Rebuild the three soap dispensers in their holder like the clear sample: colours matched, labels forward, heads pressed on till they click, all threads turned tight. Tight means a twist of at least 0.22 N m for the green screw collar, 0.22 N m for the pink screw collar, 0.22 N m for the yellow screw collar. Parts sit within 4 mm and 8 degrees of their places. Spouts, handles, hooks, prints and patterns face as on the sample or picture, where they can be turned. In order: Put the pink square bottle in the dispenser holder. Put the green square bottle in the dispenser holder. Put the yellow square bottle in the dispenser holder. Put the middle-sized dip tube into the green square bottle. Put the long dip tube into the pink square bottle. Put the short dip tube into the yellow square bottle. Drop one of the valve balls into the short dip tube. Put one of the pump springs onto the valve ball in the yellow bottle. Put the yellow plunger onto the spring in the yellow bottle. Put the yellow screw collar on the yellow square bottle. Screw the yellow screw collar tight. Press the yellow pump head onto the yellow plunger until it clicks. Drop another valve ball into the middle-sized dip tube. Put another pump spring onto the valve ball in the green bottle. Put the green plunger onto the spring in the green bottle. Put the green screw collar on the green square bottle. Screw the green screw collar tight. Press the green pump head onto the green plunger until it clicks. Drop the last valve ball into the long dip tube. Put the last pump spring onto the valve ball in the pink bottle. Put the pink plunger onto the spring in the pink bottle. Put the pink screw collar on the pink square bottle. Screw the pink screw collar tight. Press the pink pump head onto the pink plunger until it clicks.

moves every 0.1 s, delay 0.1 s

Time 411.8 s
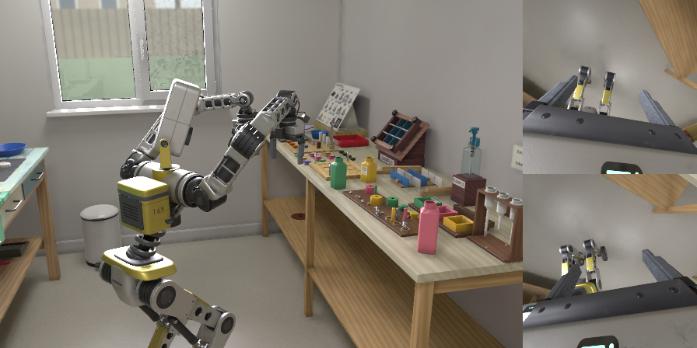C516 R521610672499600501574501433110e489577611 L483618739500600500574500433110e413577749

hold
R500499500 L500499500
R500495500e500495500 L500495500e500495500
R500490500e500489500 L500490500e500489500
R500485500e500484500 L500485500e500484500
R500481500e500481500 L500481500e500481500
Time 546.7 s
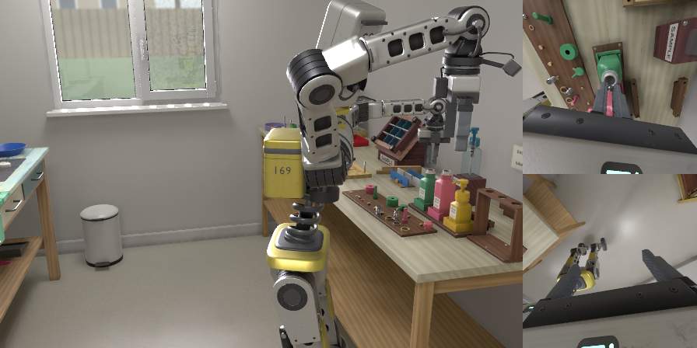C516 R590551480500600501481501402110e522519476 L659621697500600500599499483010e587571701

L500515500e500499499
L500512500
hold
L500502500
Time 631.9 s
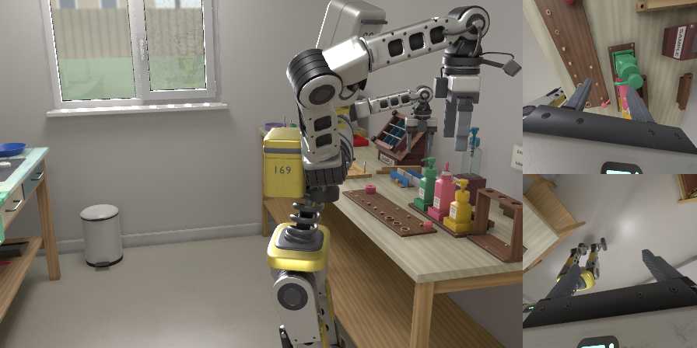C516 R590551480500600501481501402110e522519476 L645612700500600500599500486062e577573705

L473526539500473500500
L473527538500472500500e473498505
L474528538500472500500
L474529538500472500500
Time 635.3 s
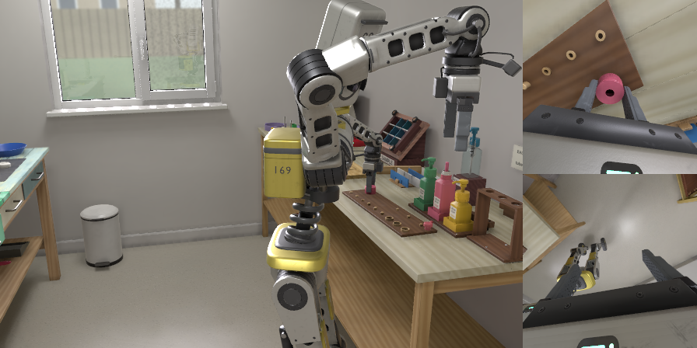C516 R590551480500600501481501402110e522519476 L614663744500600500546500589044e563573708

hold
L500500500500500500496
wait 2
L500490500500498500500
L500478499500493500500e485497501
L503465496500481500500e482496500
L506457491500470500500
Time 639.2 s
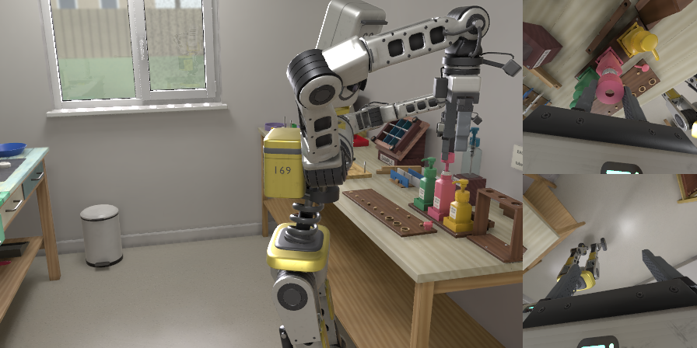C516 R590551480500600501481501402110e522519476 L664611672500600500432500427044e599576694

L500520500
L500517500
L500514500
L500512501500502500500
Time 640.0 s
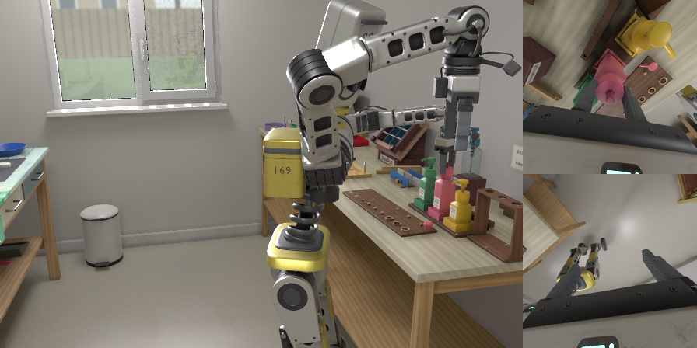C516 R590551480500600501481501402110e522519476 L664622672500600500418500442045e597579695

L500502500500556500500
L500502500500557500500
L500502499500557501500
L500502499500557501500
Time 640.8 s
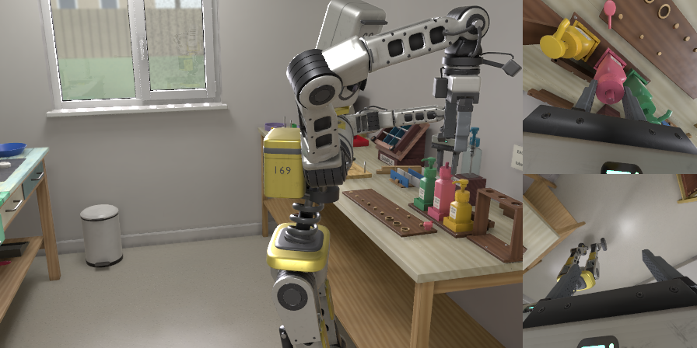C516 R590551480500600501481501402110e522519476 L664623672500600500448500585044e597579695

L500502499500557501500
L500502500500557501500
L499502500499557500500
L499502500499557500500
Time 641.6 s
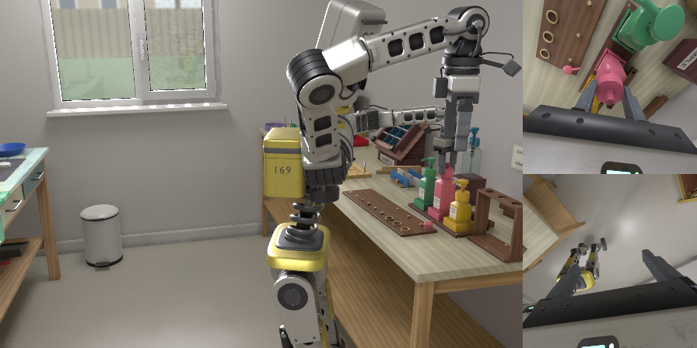C516 R590551480500600501481501402110e522519476 L664623672501600500591499542044e597579696

L499502500500557501500
L500502500500557501500
L500502500500557501500
L499502500500557500500
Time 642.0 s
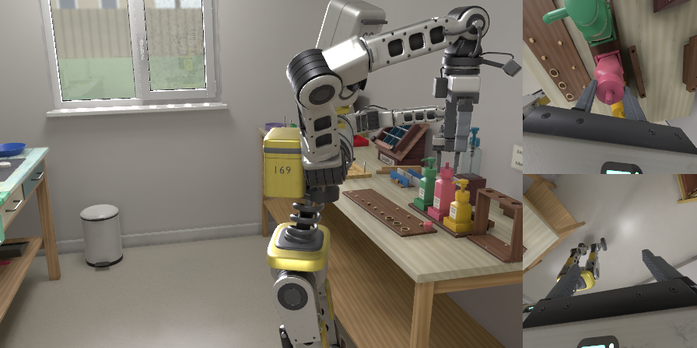C516 R590551480500600501481501402110e522519476 L664623672500600500592500461044e597579695

L499502499500557500500e499498501
L500502499500555501500
L500502500500547501500
L500502500500537500500
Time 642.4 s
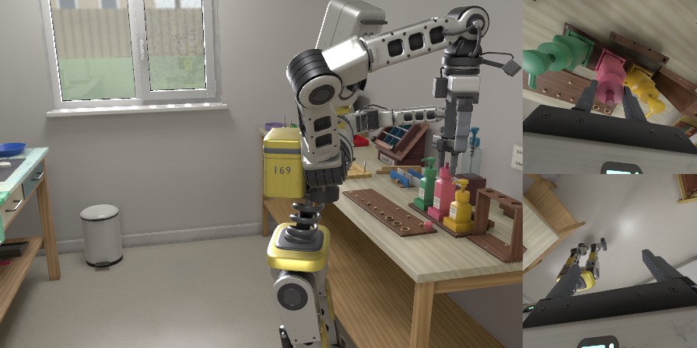C516 R590551480500600501481501402110e522519476 L664623672500600500533500405044e597578696

L499502500500521500500
hold
hold
L500500500500500500500
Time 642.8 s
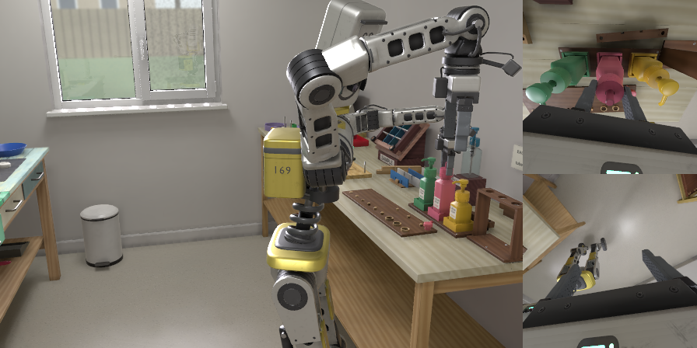C516 R590551480500600501481501402110e522519476 L664623672501600500499500400044e596578696

hold
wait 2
L500501500500486501511
L500502500500471501500
L500502499500458500500
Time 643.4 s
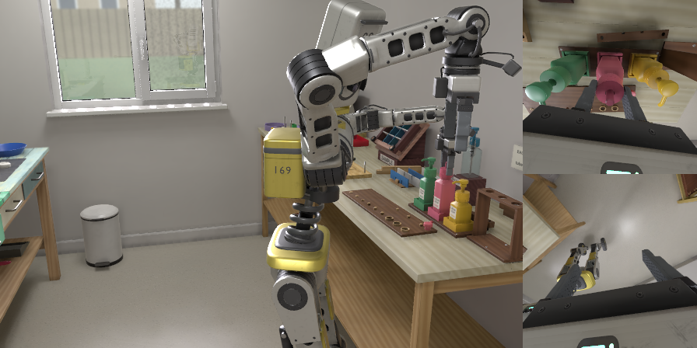C516 R590551480500600501481501402110e522519476 L664623672500600500506500400047e597578696

L500500499500449500500
L500499500500445500500
L500500500500444500500
L500500500500444500500
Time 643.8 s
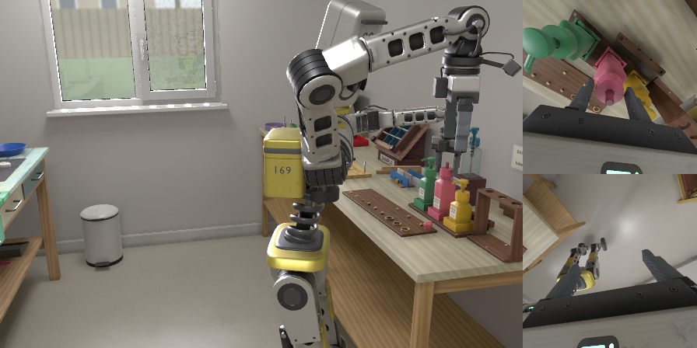C516 R590551480500600501481501402110e522519476 L664624672500600500570500428055e597579695

L500500500500444500500
L500500500500444500500
L500500500500444500500
L500500500500444500500
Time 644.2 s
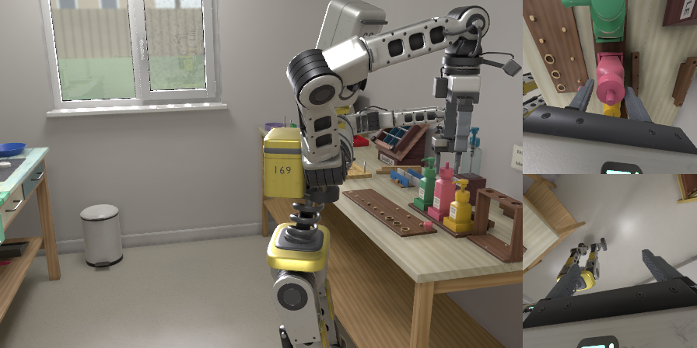C516 R590551480500600501481501402110e522519476 L664624672500600500600500504055e597580695

L500500500500444500500e499497501
L500500500500444500500
L500499501500444500500
L500500500500444500500
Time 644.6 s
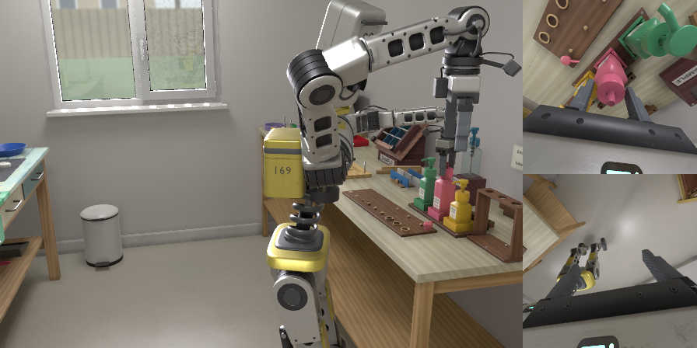C516 R590551480500600501481501402110e522519476 L664623672500600500564500577055e597579696

L500501500500444500500
L500501500500444500500
L500500500500444500500
L500499500500444500500
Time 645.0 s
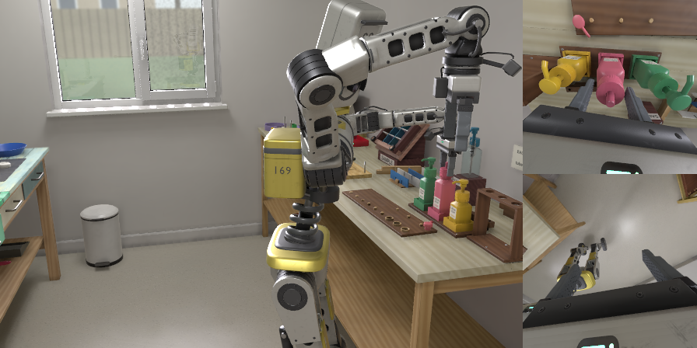C516 R590551480500600501481501402110e522519476 L664624672500600500486500599055e597580696

L500500500500444500500
L500501500500444500500
L500500500500444500500
L500499500500445500500
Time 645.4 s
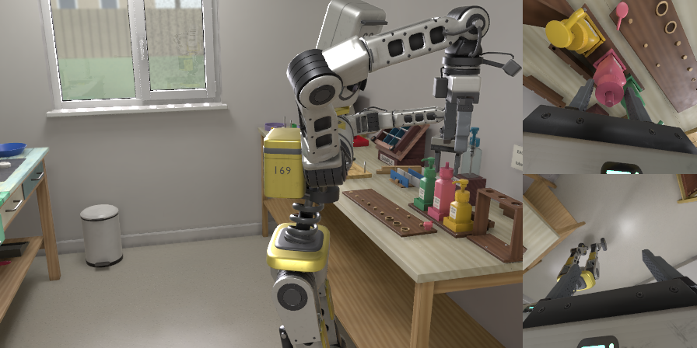C516 R590551480500600501481501402110e522519476 L664624672500600500417500556055e597580695

L500500500500445501500e500497500
L500501500500444501500
L500500500500445500500
L500500500500453500500
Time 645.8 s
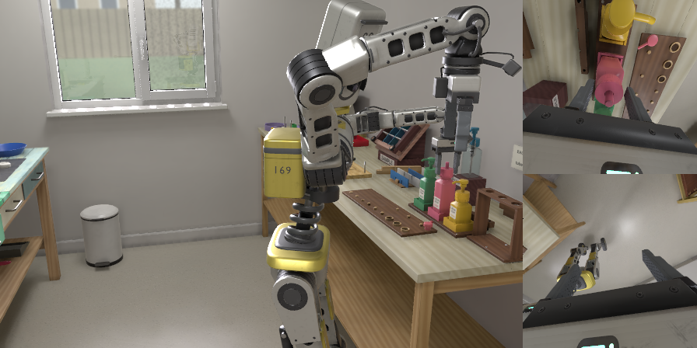C516 R590551480500600501481501402110e522519476 L664624672500600500403500477055e597580695

L500500500500464500500
L500500500500480500500
L500500500500493500500
hold
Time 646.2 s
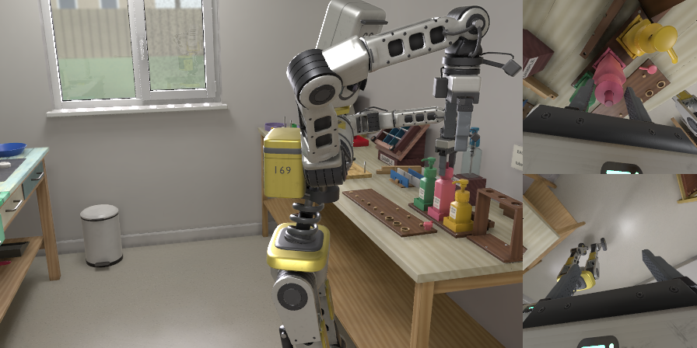C516 R590551480500600501481501402110e522519476 L664624672500600500428500431055e597580695

hold
L500500500500514500486
L500500500500530500500
L500500500500543500500
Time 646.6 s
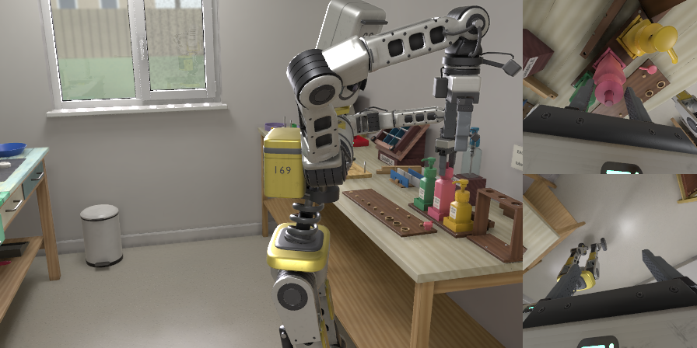C516 R590551480500600501481501402110e522519476 L664624672500600500424500435055e597580695

L500500499500551500500
L500500499500555500500
L500500500500556500496
L500500500499556500500
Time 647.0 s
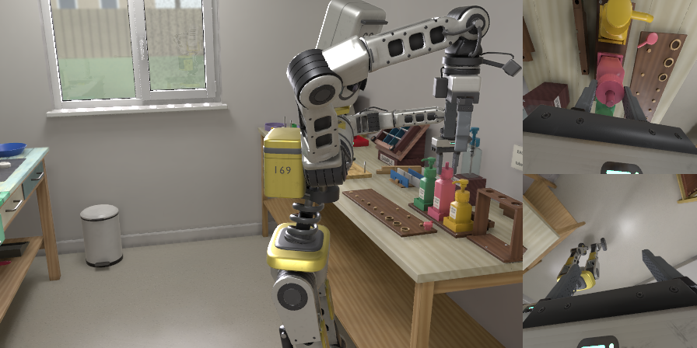C516 R590551481500600501481501402110e522519476 L664624672500600500400500501045e597580695

L500500500499556500500
L500500500500556500500
L500500499500556500500
L500500499500556500500
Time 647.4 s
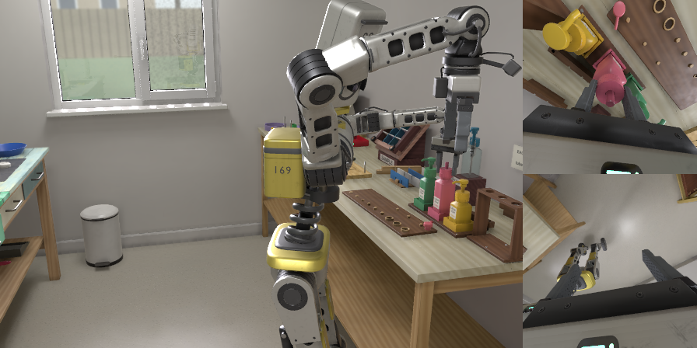C516 R590551481500600501481501402110e522519476 L664624672500600500434499575045e597580695

L500500499499557500500
L500500500499557500500e500495501
L500500500499556500500
L500500499499556500500
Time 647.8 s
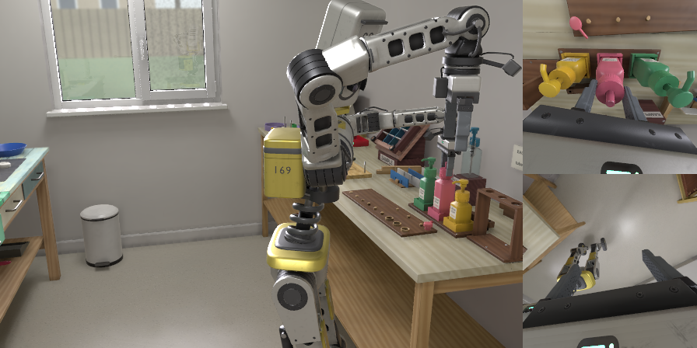C516 R590551481500600501481501402110e522519476 L664624672500600501512499599045e597579695

L500500499499556500500
L500500499499556500500
L500500499499556501500
L500500500499556501500
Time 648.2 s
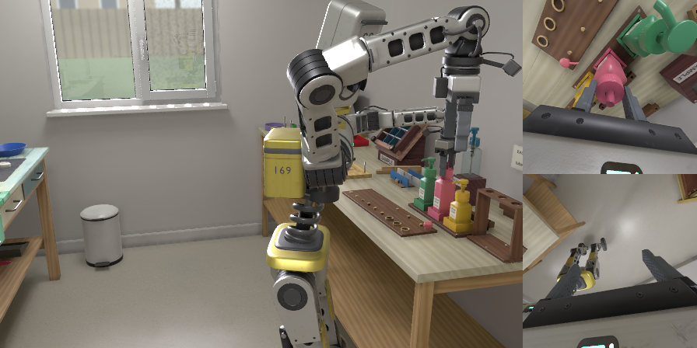C516 R590551481500600501481501402110e522519476 L664624672501600501582499558045e597579696

L499500500500556500500
L499500500500556500500
L499501500500556501500
L500501500500556501500
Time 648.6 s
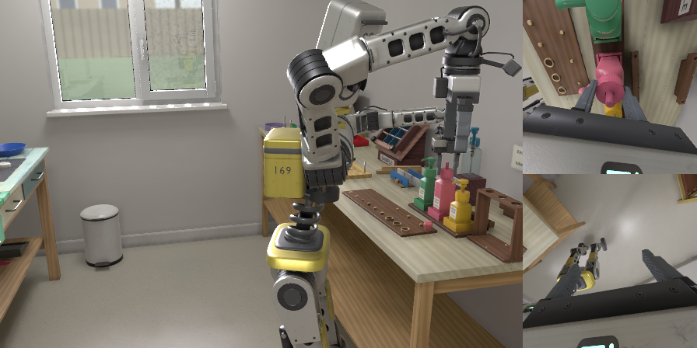C516 R590551480500600501481501402110e522519476 L664624672501600500598499478045e596579696

L500501500500556501500
L500501500500556500500
L499501500500555500500
L500501500500547500500
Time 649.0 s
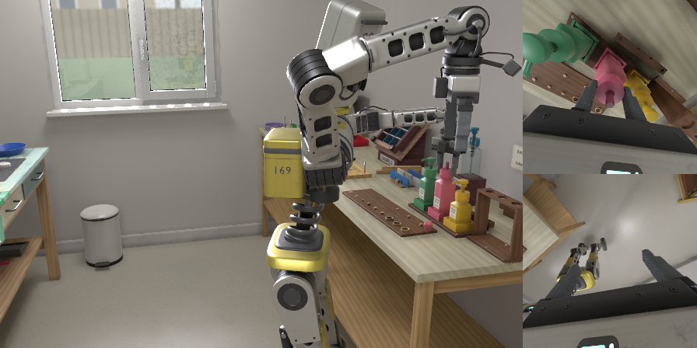C516 R590551480500600501481501402110e522519476 L664624672500600500550500413045e597579696

L500501500500536500500
L500500499500521500500e501496500
hold
hold
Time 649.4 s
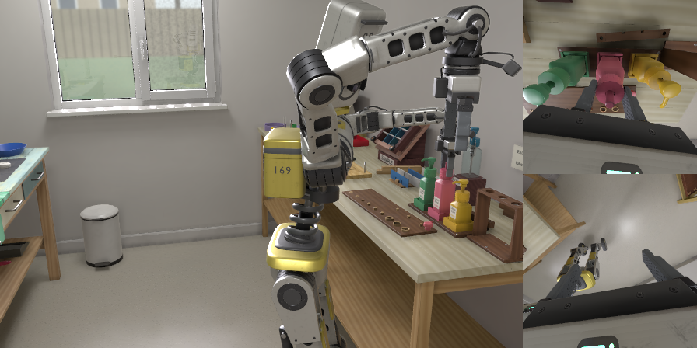C516 R590551481500600501481501402110e522519476 L664624672500600500498500400045e596579696

hold
L500500500500486500510
L500500500500470500500
L500500500500456500500
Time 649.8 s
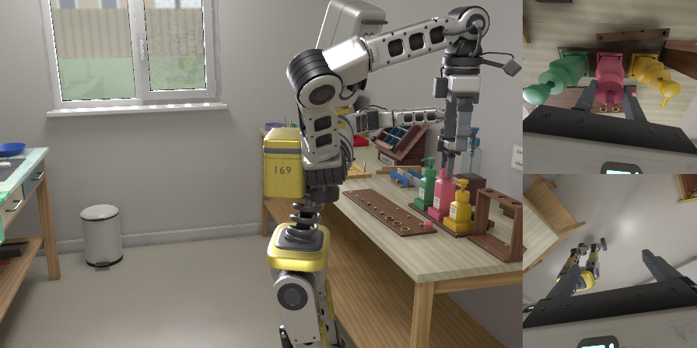C516 R590551480500600501481501402110e522519476 L664624672500600500505500400053e597579696

L500500500499447500500
L500500500499443500500
L500501500500442500500
L500500500500442500500
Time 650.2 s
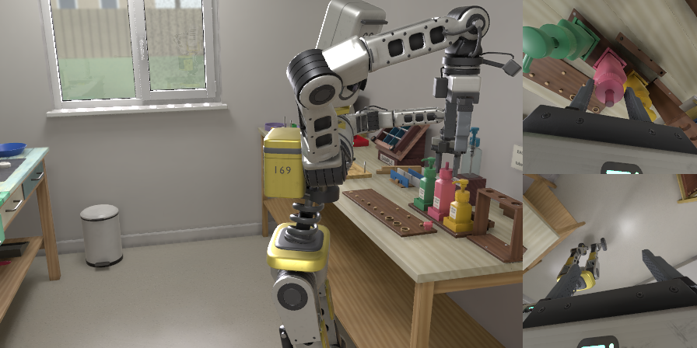C516 R590551480500600501481501402110e522519476 L664624672500600500571500429055e596579696

L500500500500443500500
L500500501500443500500
L500500500500442500500
L500500500500442500500
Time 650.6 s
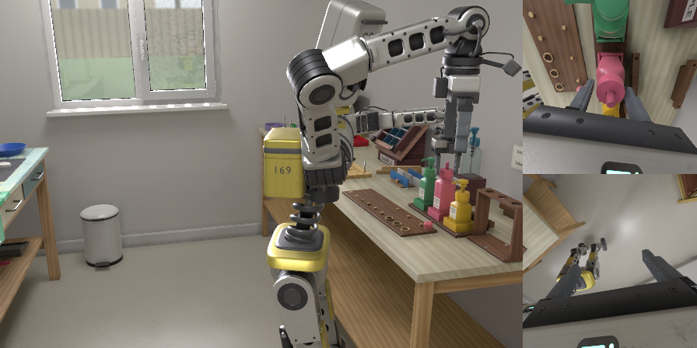C516 R590551480500600501481501402110e522519476 L664625672500600500600500507055e597580696

L500500500500442500500e501497500
L500500500500442500500
L500500500500442500500
L500500500500443500500
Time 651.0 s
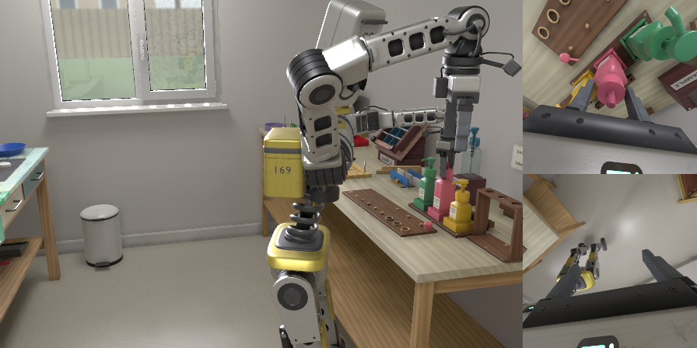C516 R590551480500600501481501402110e522519476 L664625672500600500559500581055e597579696

L500500500500444500500
L500500500500452500500
L500500500500463500500
L500500500500479500500
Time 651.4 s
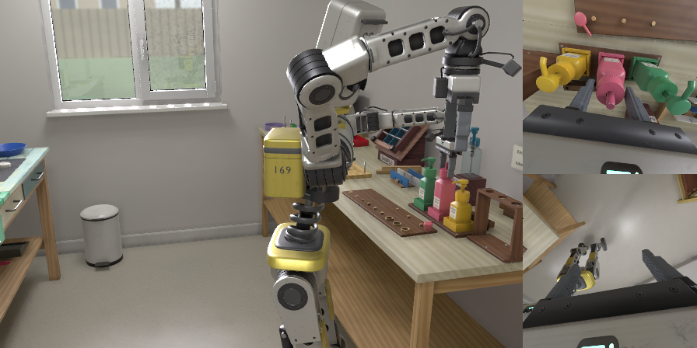C516 R590551480500600501481501402110e522519476 L664625672500600500483500599055e597580695

hold
L500500500500499500500
hold
L500500500500502500487
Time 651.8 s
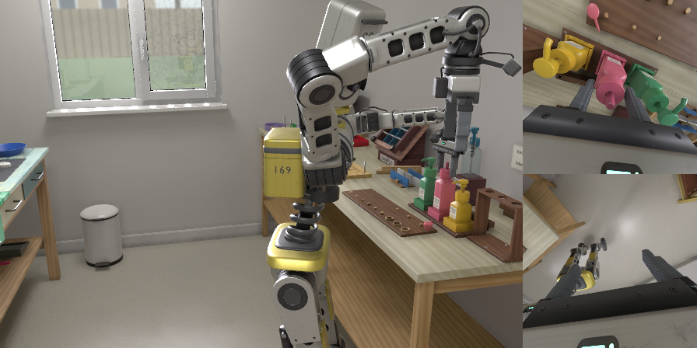C516 R590551480500600501481501402110e522519476 L664625672500600500465500594055e597580695

L500500500500514500500
L500500500500528500500
L500500500500542500500
L500500500500551500500
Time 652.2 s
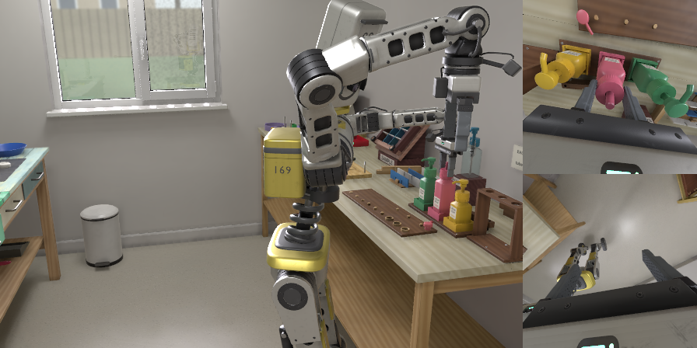C516 R590551481500600501481501402110e522519476 L664625672500600500493500600045e597580695

L500500500500555500495
L500500499500556500500
L500500499500556500500
L500500499500556500500
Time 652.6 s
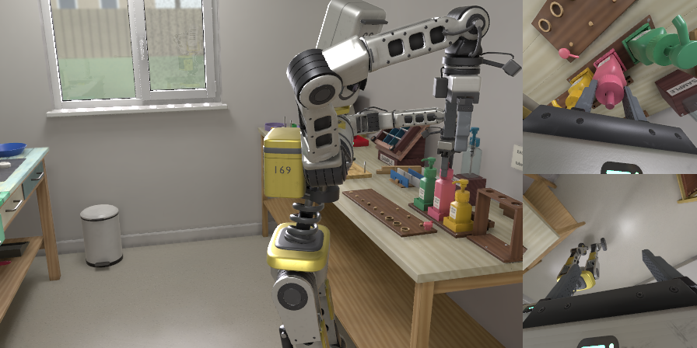C516 R590551481500600501481501402110e522519476 L664625672500600500568500573045e597580695

L500500500499556500500e499497501
L500500500499556500500
L500500500499556500500
L500500499500557500500
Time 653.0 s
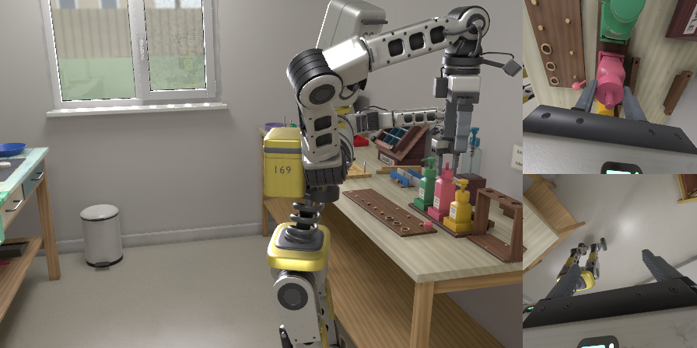C516 R590551481500600501481501402110e522519476 L664625672500600500600500499045e596579696

L500500499500556500500
L500500500500555500500
L500500500500548500500
L500501500500538500500
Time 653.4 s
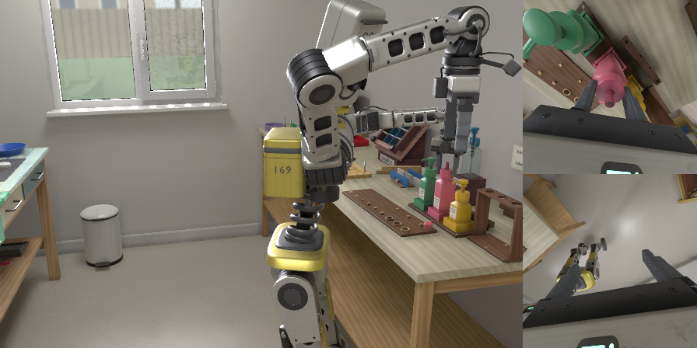C516 R590551480500600501481501402110e522519476 L664625672500600500569500428046e597579695

L500501500500523500500
hold
hold
hold
L500500500500507500500
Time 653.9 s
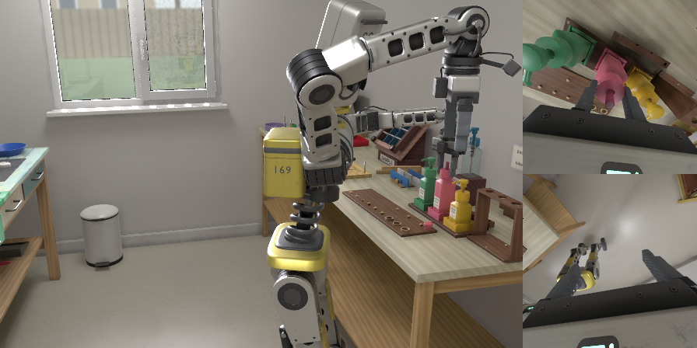C516 R590551480500600501481501402110e522519476 L664625672500600500549500413044e596580696

L500500500500513500500
L500500499500516500500
L500500499500515500504
L501500499500510500500
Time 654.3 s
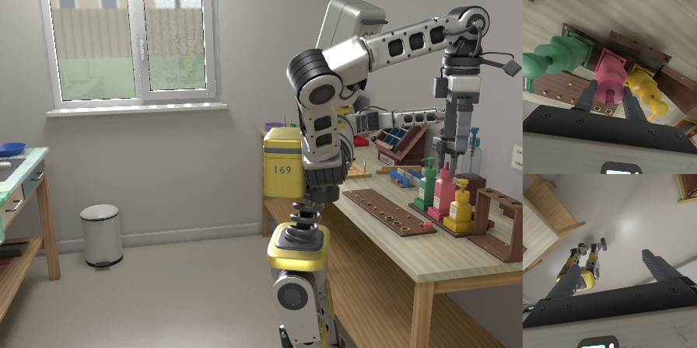C516 R590551481500600501481501402110e522519476 L664625672500600500537500407045e596580696

hold
hold
hold
hold
L500500499500501500511
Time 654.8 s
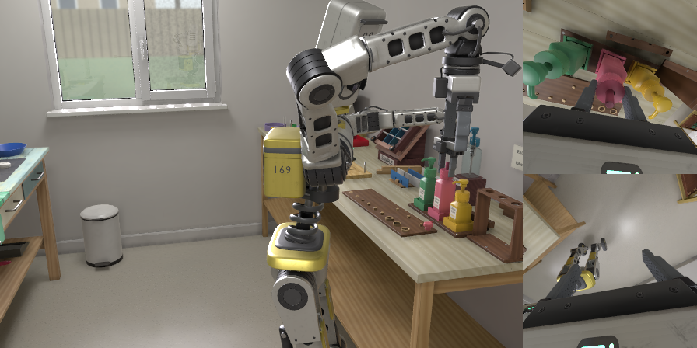C516 R590551481500600501481501402110e522519476 L664625672500600500530500405045e597580695

hold
hold
L500500501
L500495501
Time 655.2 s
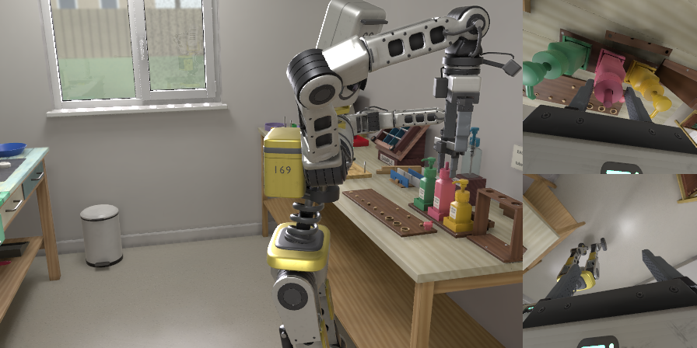C516 R590551480500600501481501402110e522519476 L664625672500600500529500404056e597580695

L500486501
L500476500
L500469500
L497474496
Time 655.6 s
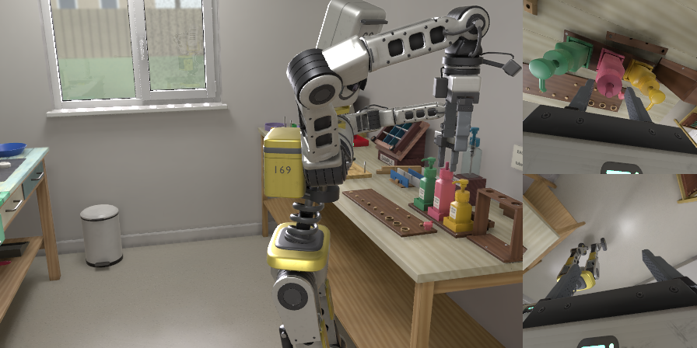C516 R590551480500600501481501402110e522519476 L664618672500600500529500404056e597578695

L491489489500498500500
L485505480500495500500e493499505
L478518473500493500500e489502507
L475527468500492500500e490505506
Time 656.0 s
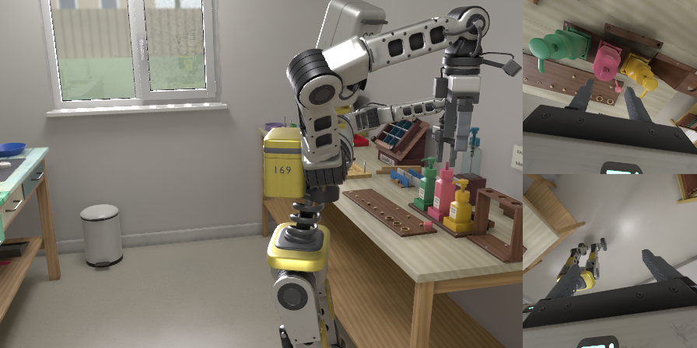C516 R590551480500600501481501402110e522519476 L659615666500600500534500406056e597577696

L475531467499492500500e493505504
L476533468499492500500
L476534470500492500500
L479534474500492500500
